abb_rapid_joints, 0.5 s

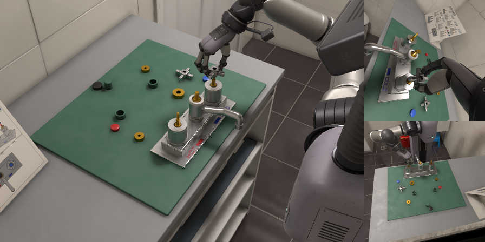R joints 151 95 57 117 -69 -82 -18, 387 -280 138, 0 0 -100, 70 71 0, 25, tips 12 19 104, 19 56 105, 5 57 105, -9 36 47. Torso joints 612. Camera 148 544 815, 26 -66 -71, -93 -37 1
MoveAbsJ [151.5,95.1,57.2,116.6,-69.0,-82.4,-17.9], vmax, fine, tool0;
g_MoveTo 24.5;
Set_thumb [12.4,19.4,104.5];
Set_index [19.4,55.6,105.3];
Set_middle [5.4,57.4,105.2];
Set_ring [-8.6,36.1,46.6];
Set_torso [611.6];

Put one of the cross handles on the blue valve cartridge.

MoveAbsJ [150.9,96.1,56.6,117.5,-70.0,-81.8,-18.2], vmax, fine, tool0;
g_MoveTo 10.0;
Set_thumb [13.2,33.6,101.0];
Set_index [18.9,49.1,103.6];
Set_middle [4.9,50.2,102.9];
Set_ring [-8.6,35.8,47.0];
